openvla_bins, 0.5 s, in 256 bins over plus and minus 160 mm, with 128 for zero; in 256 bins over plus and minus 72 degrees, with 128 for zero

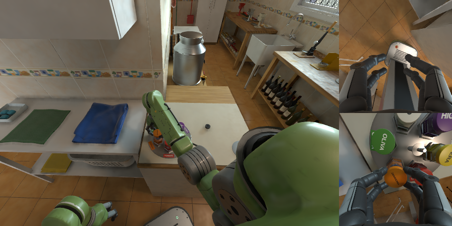R -71 114 743, 0 68 74, 94 25 -23, 32, tips 19 -23 146, 18 24 146, -18 25 146, -18 -24 146. L -264 437 513, 0 67 74, 67 -54 50, 40, tips 18 28 147, 18 -28 146, -18 -28 146, -18 28 147. Base. Camera 749, 0 -68 -74

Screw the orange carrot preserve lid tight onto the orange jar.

128 130 131 128 128 128 34 128 128 128 128 128 128 128 128 128 128 128 129 128 128 128 128 128 128 80 128 128 128 128 128 128 128 128 128 128 128 128 128 128 128
